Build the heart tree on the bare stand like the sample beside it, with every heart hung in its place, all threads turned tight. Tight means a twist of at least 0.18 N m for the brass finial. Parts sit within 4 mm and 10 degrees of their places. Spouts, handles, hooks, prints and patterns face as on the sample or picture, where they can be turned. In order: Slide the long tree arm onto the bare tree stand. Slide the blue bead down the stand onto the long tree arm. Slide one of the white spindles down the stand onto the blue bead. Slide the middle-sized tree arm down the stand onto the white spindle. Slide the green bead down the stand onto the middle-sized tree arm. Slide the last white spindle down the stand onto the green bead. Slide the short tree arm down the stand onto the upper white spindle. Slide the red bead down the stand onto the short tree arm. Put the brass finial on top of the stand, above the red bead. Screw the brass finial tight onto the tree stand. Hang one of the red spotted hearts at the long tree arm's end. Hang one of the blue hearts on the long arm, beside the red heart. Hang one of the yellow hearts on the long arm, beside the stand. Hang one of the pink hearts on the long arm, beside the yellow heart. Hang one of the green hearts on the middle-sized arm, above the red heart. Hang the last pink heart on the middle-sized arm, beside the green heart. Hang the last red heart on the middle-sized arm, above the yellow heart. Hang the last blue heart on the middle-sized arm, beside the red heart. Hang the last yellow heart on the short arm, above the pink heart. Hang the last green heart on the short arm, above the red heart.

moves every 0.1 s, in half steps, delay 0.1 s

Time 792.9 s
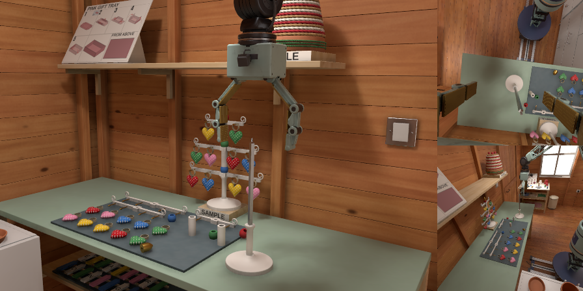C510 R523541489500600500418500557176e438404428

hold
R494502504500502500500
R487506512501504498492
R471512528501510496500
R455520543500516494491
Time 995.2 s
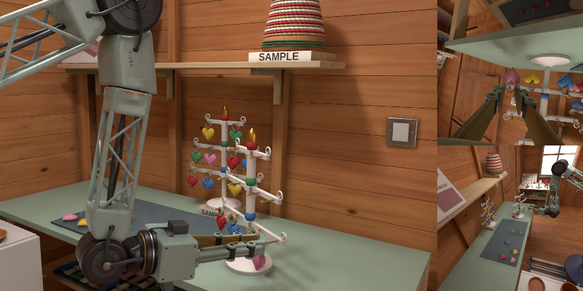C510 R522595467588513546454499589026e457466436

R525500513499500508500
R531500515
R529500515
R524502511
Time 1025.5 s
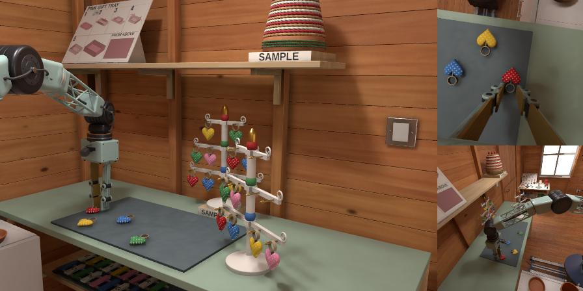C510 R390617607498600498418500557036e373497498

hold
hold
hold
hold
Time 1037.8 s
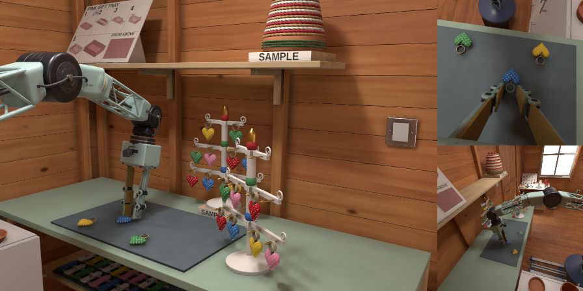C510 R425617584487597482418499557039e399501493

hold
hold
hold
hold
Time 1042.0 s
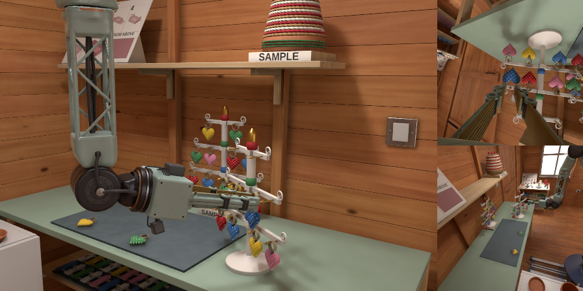C510 R518570470587523544455500589026e436433425

R502502505
hold
hold
hold
R503500503499500502500
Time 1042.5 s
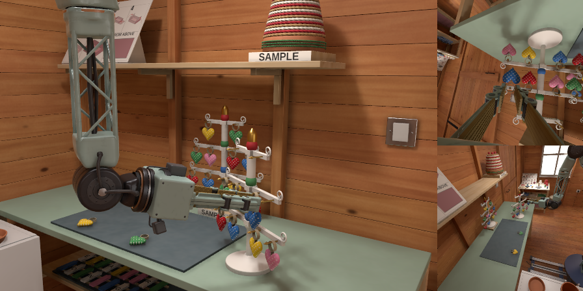C510 R518570470587523544455500589026e436433425

R508498507498500506500
R517498511497500508500
R525498513497498509500
R531498515
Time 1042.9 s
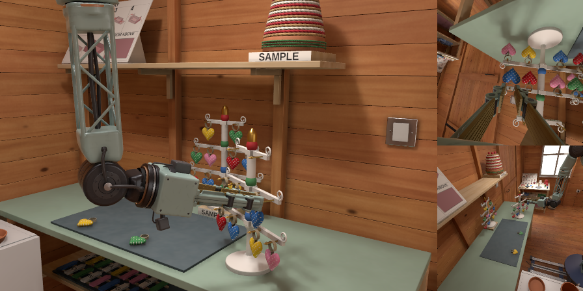C510 R521570472586527544455500589026e435431423

R529498515
R523502513501500503500
R516508508
R509508503500500500500
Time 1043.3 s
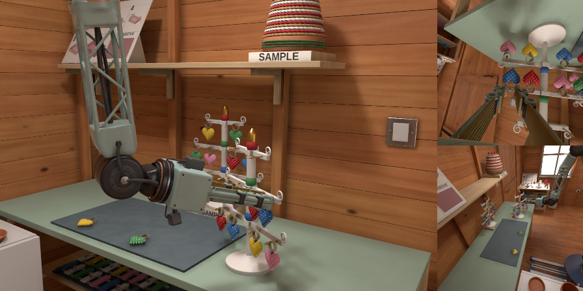C510 R526571475585529544454499589026e436431422

R506506502500500500510
hold
hold
hold
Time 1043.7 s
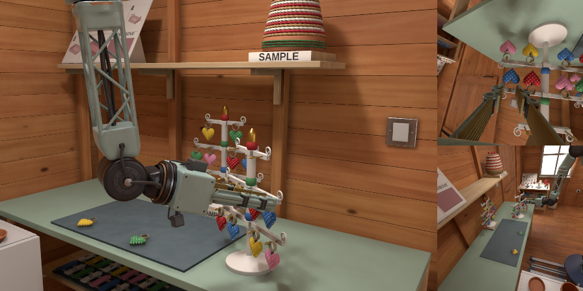C510 R527571475585529544455499589037e437432422

hold
hold
R500502500
hold
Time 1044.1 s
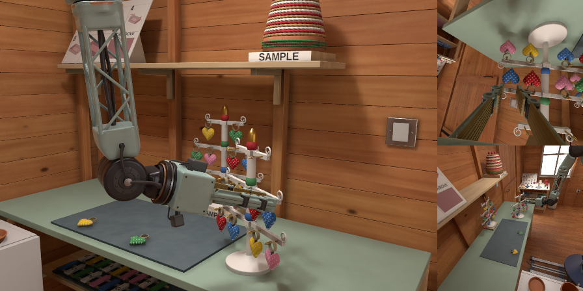C510 R527572475585529544454499589036e437432422

hold
R492498497
R486498493
R469496485
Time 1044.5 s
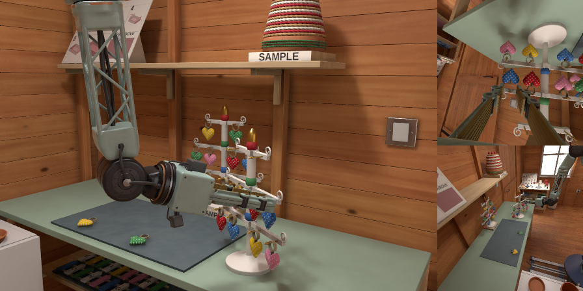C510 R525571475585529544454499589036e436431422

R456494480
R439494480499500502500
R428498488500498506500
R419506511497494514500
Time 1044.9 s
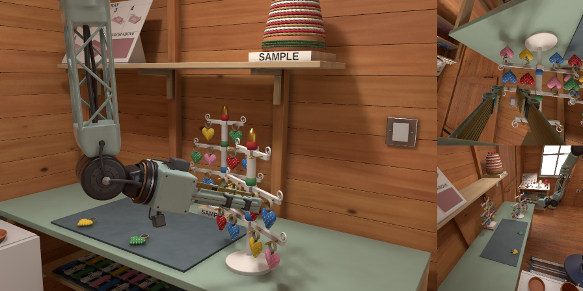C510 R514571471584530545454498589037e431428423

R415510535494490521500
R416516556492488529500
R416520572492486533500
R416522580490484535500
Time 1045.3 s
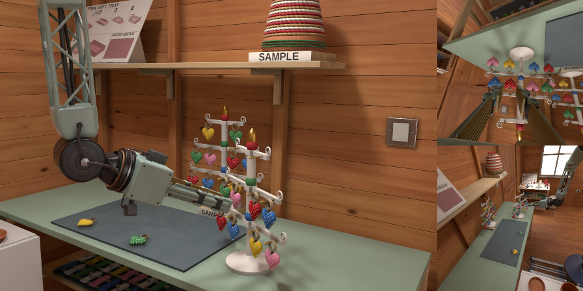C510 R497573481575545549448493585037e418419423

R416522580489484536500
R414520577487484536500
R416520578485484535500
R416520578486482533500
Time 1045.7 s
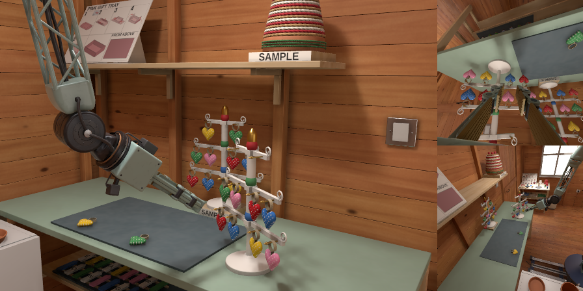C510 R480578497558564550443488581037e406413423

R416520580486482533500
R416520580485484531500
R417520581483484530500
R418520579483484530500
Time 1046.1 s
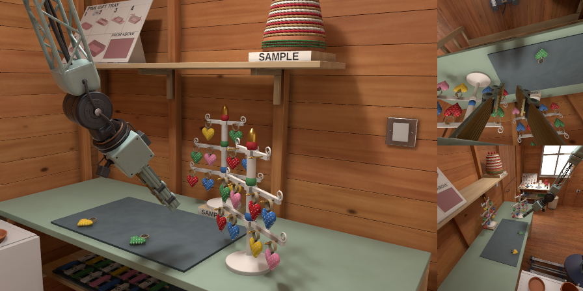C510 R462583513539579547438485577037e399412426

R418520579481484529500
R416520580480484527500
R412518585478484524500
R408514590477484522500
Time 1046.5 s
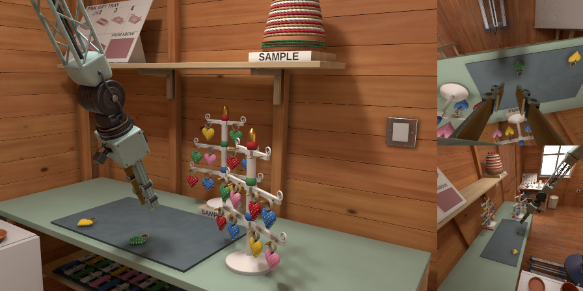C510 R447587528519591537433484573037e396416434

R407518585477486522500
R416522578477486522500
R416522578477484522500
R418522579478484520500
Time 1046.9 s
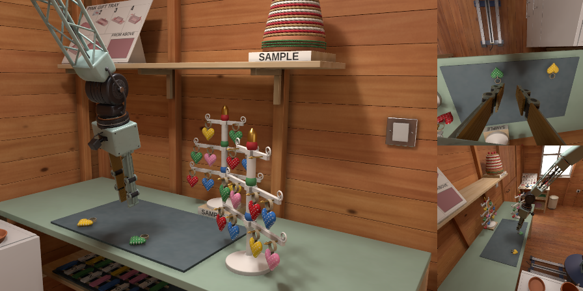C510 R428591544504598521428488569037e391426449

R418522579477486517500
R416524578477488517500
R418524579477488515500
R419528575476488513500
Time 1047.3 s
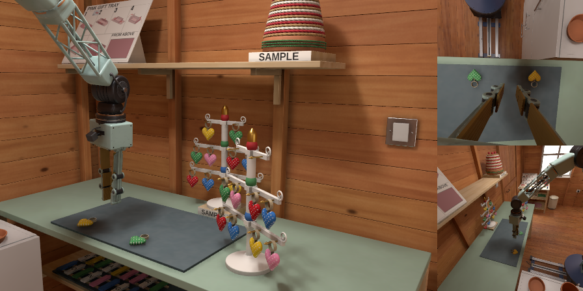C510 R411595560493600502424493564037e387443467

R420532573477488511500
R432542565479488510500
R447546551483492506500
R464546534490494505500
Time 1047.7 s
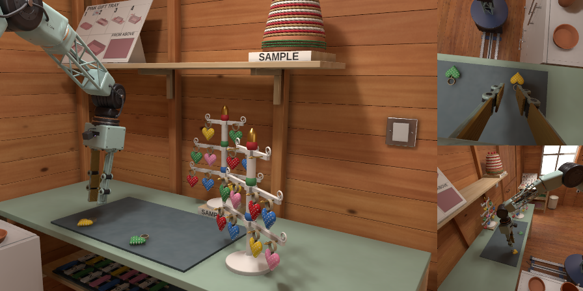C510 R397602573488598484419500558037e381466484

R480540520497498503500
R493528508
R499516504501500503500
hold
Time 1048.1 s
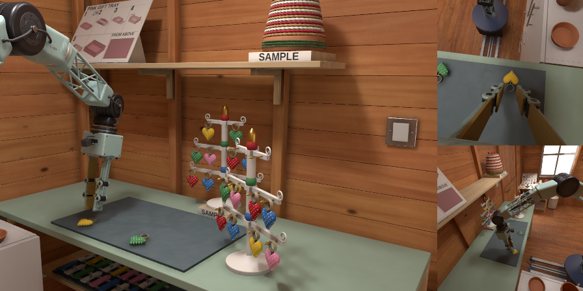C510 R394608576487597481418501557037e380474488

hold
hold
hold
R500502500
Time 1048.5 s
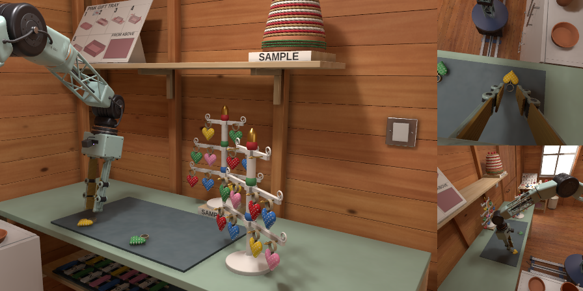C510 R395608576487597481418500557037e381474488

hold
hold
R500510500
R499520502500498500500
R501534503
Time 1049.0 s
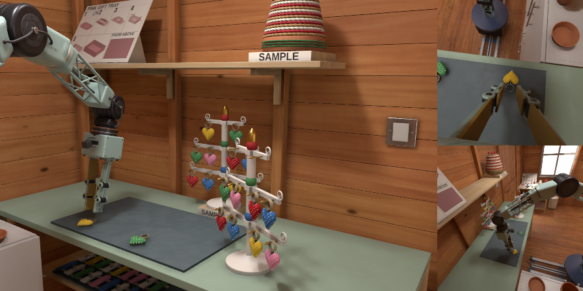C510 R395610576487597481418500557037e381475489

R501540503500498500500
R502534501
R500522500
hold
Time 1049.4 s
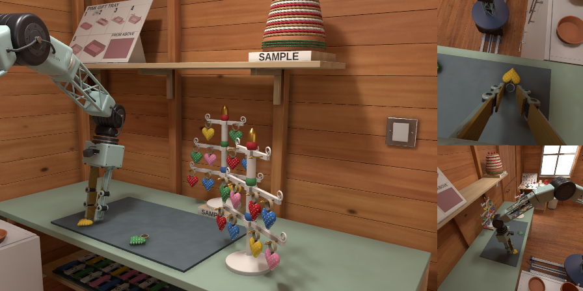C510 R395616576487597481417500556036e381480491

hold
hold
R500500500500500500475
hold
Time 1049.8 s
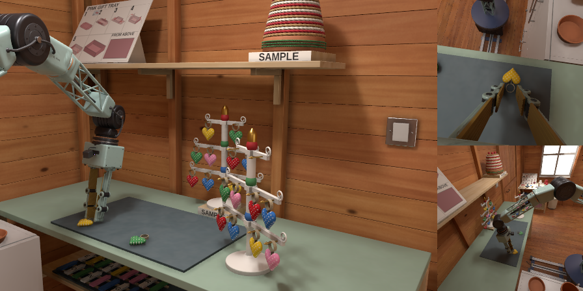C510 R395617576487597481417500556036e381480490

hold
hold
hold
hold
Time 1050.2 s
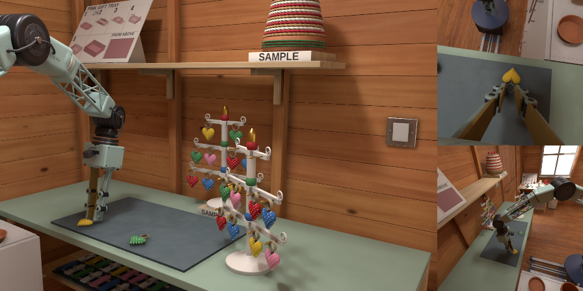C510 R395617576487597481417500556026e381480491

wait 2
R500492500
R500482500
R503466497502500501500
R508456495
R523446485508504501500
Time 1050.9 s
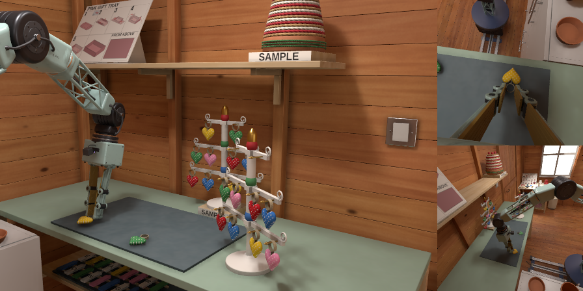C510 R395612576487598482417499556026e381475488

R535446474515508501500
R552446462522510499500
R563450455526512499500
R567452450529514496500
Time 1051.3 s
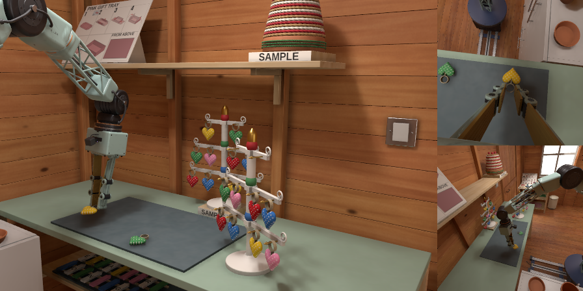C510 R403602570487599494420493560026e387455476

R569452451530514494500
R569452451529514489500
R570454449526516488500
R568452448526516486500
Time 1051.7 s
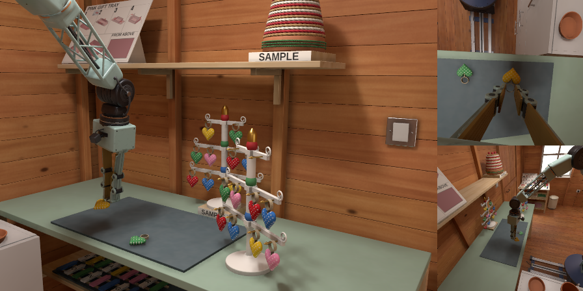C510 R418592560492598518426482565026e391434457

R569452451525516484500
R569454451525514479500
R569456451523516478500
R569456451523516477500
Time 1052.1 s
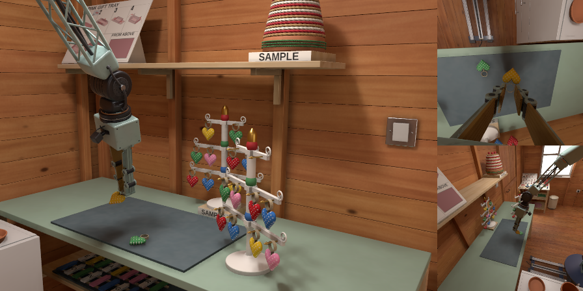C510 R432583550506593537431477569026e392419441

R569454451522516476500
R569456451520516473500
R569458451520516473500
R573460446519514471500
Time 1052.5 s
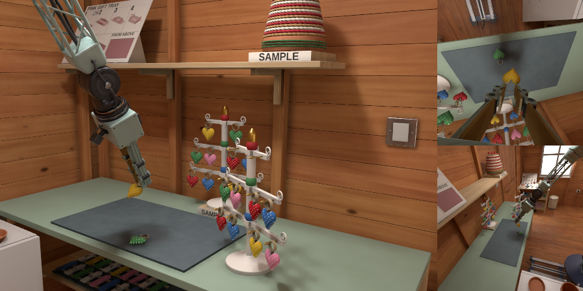C510 R446572540525583550436476573026e390411430

R578462439517516470500
R574458444516516468500
R572460448514518467500
R574458450513520464500
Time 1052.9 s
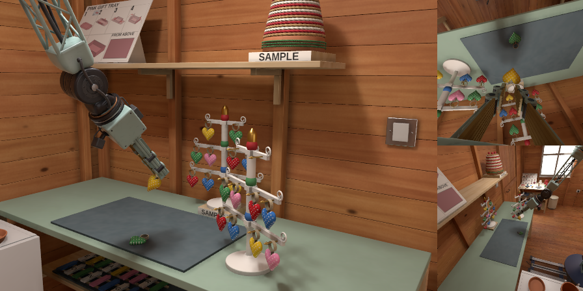C510 R461563528546568557438479575026e390407423

R571458451511520464500
R570458453509520463500
R570458453509520463500
R571460456508520460500
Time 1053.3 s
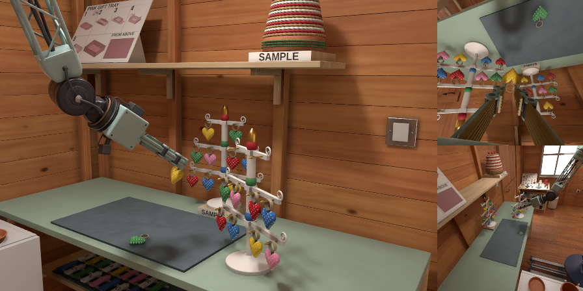C510 R475554517566551555443486581026e392407423

R573464458506520460500
R572474471505520463500
R567482480505518468500
R555492495502514477500
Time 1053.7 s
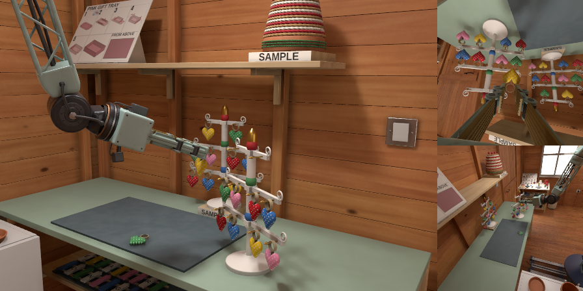C510 R490547509582531548451496587026e397413429

R543500505501508485500
R526502511
R514504509
R504500506
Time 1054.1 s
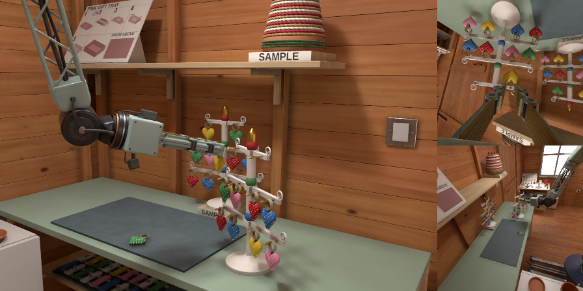C510 R498546509587523544455500589026e401418434

hold
hold
hold
hold
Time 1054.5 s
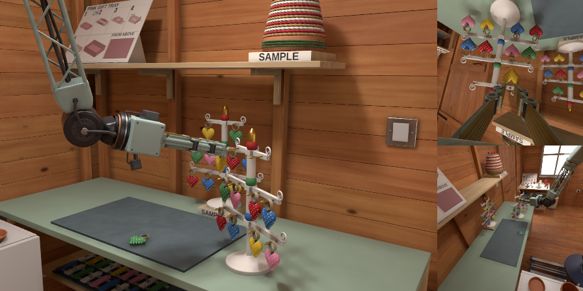C510 R498546509587523544455500589026e401418434

R505500504499500502500
R510500508499500504500
R519500513495500507500
R524498515495500507500
R531498515
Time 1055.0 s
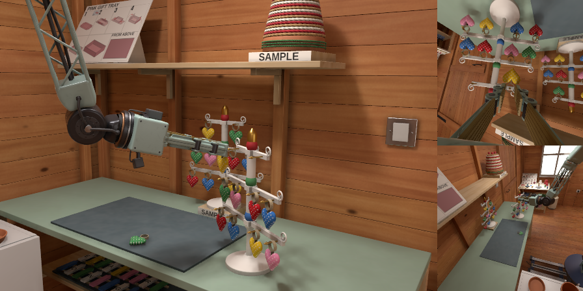C510 R501546511586526543455500589026e402417432

R529500513
R526504511
R516508508
R509508505
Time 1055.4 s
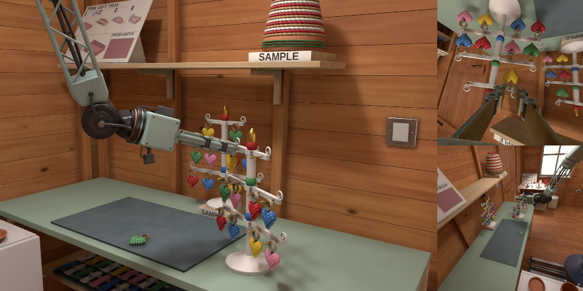C510 R507547514586527543455500589026e404419433

R505506504500500500510
R501504503
hold
hold
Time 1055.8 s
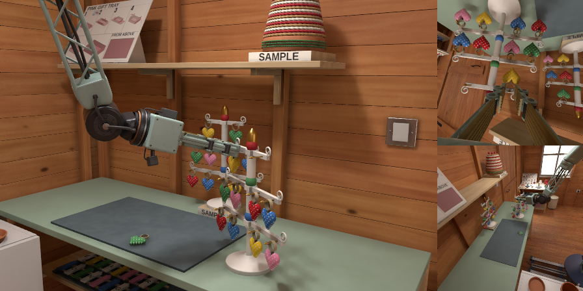C510 R507548515586527543455500589035e405419433

hold
hold
hold
hold
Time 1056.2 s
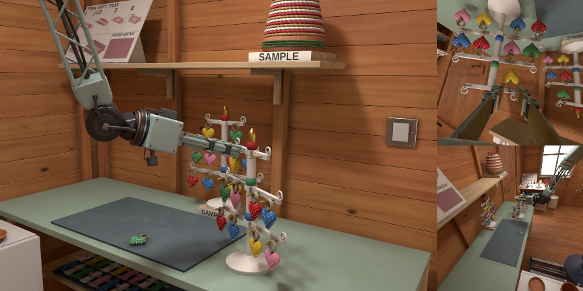C510 R507548515586527543455500589036e405419433

hold
hold
R495500496
R486498493
R469496485
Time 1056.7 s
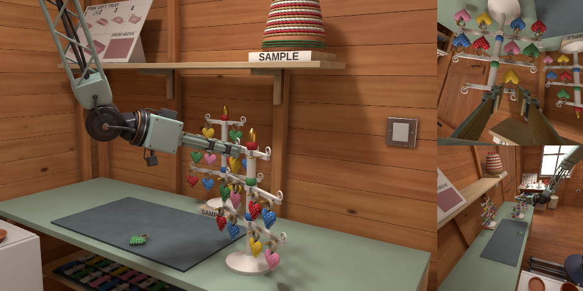C510 R507548514586528543455500589037e404419433

R456496480
R443498475501498504500
R438502477499498508500
R438514488496494516500
